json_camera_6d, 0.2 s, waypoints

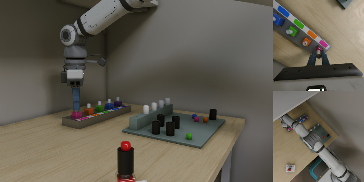R -197 48 770, -1 99 14, 20 14 -97, 18. Camera 225, 1 -99 -14
{"arm": {"position": [-0.197, 0.048, 0.770], "rotation": [0.980, -0.022, 0.200, 0.201, 0.142, -0.969], "gripper": 0.018}}

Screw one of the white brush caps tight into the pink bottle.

{"arm": {"position": [-0.197, 0.050, 0.770], "rotation": [0.976, -0.024, 0.216, 0.217, 0.141, -0.966], "gripper": 0.028}}
